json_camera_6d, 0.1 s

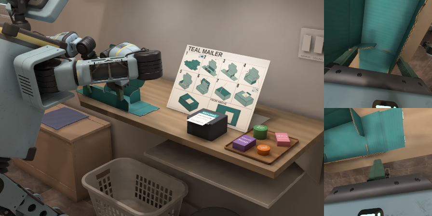R -180 -47 1843, 13 78 62, 74 34 -59, 0. L -310 -115 2062, 20 83 52, -66 51 -55, 110. Base. Camera 738, -2 -92 -38
{"right": {"position": [-0.180, -0.047, 1.843], "rotation": [0.665, -0.528, 0.528, 0.736, 0.341, -0.585], "gripper": 0.000}, "left": {"position": [-0.310, -0.115, 2.062], "rotation": [0.723, 0.231, -0.651, -0.660, 0.507, -0.554], "gripper": 0.110}, "base": [0.000, 0.000, 0.000]}

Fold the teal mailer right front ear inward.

{"right": {"position": [-0.182, -0.034, 1.840], "rotation": [0.678, -0.476, 0.560, 0.731, 0.356, -0.583], "gripper": 0.000}, "left": {"position": [-0.311, -0.096, 2.071], "rotation": [0.724, 0.243, -0.645, -0.674, 0.446, -0.588], "gripper": 0.110}, "base": [0.000, 0.000, 0.000]}
